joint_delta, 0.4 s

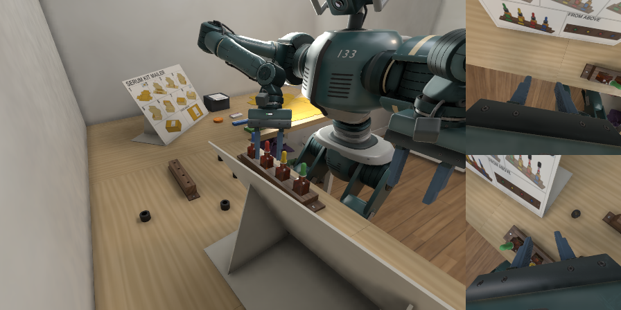R joints 108 17 -106 121 -105 56 -121, 369 62 137, 29 37 -88, 79 -61 1, 44. L joints 93 91 -74 132 102 -104 42, 292 362 194, 1 0 -100, 0 -100 0, 47. Torso joints 362. Base. Camera 708 501 454, -41 -77 -49, -87 49 -4

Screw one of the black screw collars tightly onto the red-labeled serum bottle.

R495506465463567553550500 L499501499501498502500500 T501
